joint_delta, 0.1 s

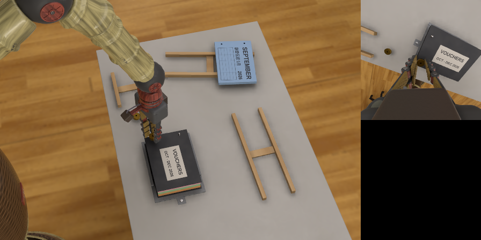R joints -12 52 -1 106 1 23 -15, 598 118 84, -1 0 -100, 43 -90 -1, 23. Torso joints 392. Base. Camera 481 -736 1455, 13 54 -83, 97 -24 -1

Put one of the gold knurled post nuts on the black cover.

R500506503496499494501491 B500500500
